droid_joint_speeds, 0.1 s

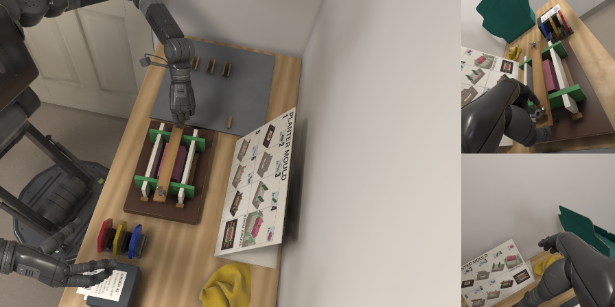R joints 47 56 -28 114 -118 52 -97, 534 -196 384, 30 82 -48, 94 -33 3, 96, tips 15 -12 123, 21 106 124, 4 106 125, -13 107 122, -28 104 102. L joints 50 71 -61 105 95 -51 -32, 423 294 136, 0 0 -100, -56 83 0, 28, tips 15 -17 125, 15 -77 125, 6 -43 74, -10 -41 66, -22 -39 59. Torso joints 376. Base. Camera 807 -282 1151, -15 47 -87, 88 46 10

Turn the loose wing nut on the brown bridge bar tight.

[0.00, -0.01, 0.00, -0.01, 0.00, 0.00, -0.01, 0.00, 0.000, 0.000, 0.000, 0.000, 0.000, 0.000, 0.000, 0.000, 0.000, 0.000, 0.000, 0.000, 0.000, 0.000, 0.000, -0.13, 0.26, 0.02, 0.16, 0.15, 0.12, -0.13, 0.71, 0.000, 0.000, 0.000, 0.000, 0.000, 0.000, 0.000, 0.000, 0.000, 0.000, 0.000, 0.000, 0.000, 0.000, 0.000, 0.000, 0.000, 0.000, 0.00]
